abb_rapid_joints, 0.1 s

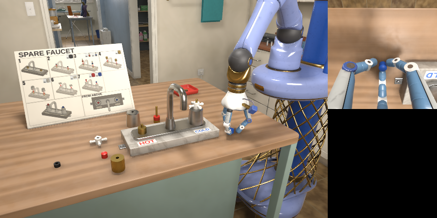R joints -32 51 -6 88 7 41 54, 526 246 853, 1 0 -100, 86 -51 0, 24, tips 0 -22 145, 16 9 145, -17 10 145. Torso joints 580. Base. Camera 1047 881 1290, -34 -84 -41, -93 38 -1
MoveAbsJ [-31.8,51.2,-5.7,87.5,6.6,41.3,53.6], vmax, fine, tool0;
g_MoveTo 24.3;
Set_thumb [0.0,-22.1,145.3];
Set_index [16.0,8.9,145.4];
Set_middle [-17.4,10.1,145.3];
Set_torso [579.9];
Set_base [0.0,0.0,0.0];

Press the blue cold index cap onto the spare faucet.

MoveAbsJ [-31.8,51.3,-5.8,87.5,6.6,41.3,53.7], vmax, fine, tool0;
g_MoveTo 15.2;
Set_thumb [0.0,-17.1,143.3];
Set_index [10.0,5.9,142.4];
Set_middle [-10.4,6.1,142.3];
Set_base [0.0,-0.1,0.0];
